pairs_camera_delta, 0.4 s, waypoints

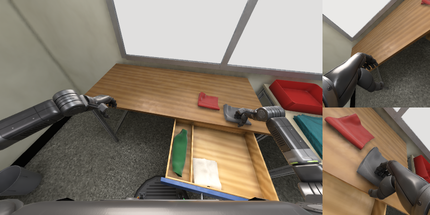R 500 89 700, -1 69 72, 22 -70 68, 54, tips 15 12 124, 21 81 125, 4 82 125, -13 82 122, -28 84 110. L -272 19 583, 2 59 81, -21 79 -58, 56, tips 15 -11 125, 21 -82 125, 4 -83 126, -13 -83 121, -27 -85 109. Base. Head 0 49. Camera 1446, 0 -66 -75

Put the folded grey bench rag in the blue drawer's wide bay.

R: position x=-2 y=+25 z=-17 rotation rx=+2.6 ry=+0.4 rz=-0.3 grip=-1 thumb thumb_x=+0 thumb_y=+1 thumb_z=+0 index index_x=+0 index_y=+1 index_z=+1 middle middle_x=-1 middle_y=-1 middle_z=+0 ring ring_x=+0 ring_y=+0 ring_z=+0 | L: position x=+0 y=+0 z=+0 thumb thumb_x=+0 thumb_y=+0 thumb_z=+0 index index_x=+0 index_y=+0 index_z=+0 middle middle_x=+0 middle_y=+0 middle_z=+0 ring ring_x=+0 ring_y=+0 ring_z=+0 little little_x=+0 little_y=+0 little_z=+0 | base forward=+0 left=+0 turn_left=+0.0
